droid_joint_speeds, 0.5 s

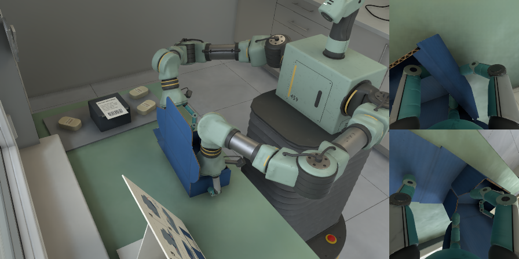R joints 69 51 -56 108 -114 101 118, 480 -184 57, 6 50 -86, 10 86 50, 97, tips 0 -85 146, 33 23 140, -35 25 141. L joints 90 18 -90 91 -125 110 122, 508 44 9, 0 0 -100, 9 100 0, 19, tips 0 19 132, 14 -10 132, -14 -10 131. Torso joints 180. Base. Camera 955 639 839, -43 -65 -63, -85 52 4

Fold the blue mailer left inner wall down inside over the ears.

[0.00, 0.00, 0.00, 0.00, 0.00, 0.00, 0.00, 0.34, 0.000, 0.000, 0.000, 0.000, 0.000, 0.000, 0.000, 0.000, 0.000, 0.00, 0.00, 0.00, 0.00, 0.00, 0.00, 0.00, 0.99, 0.000, -0.006, -0.002, -0.004, 0.003, -0.002, 0.005, 0.002, -0.002, 0.000, 0.000, 0.000, 0.000]
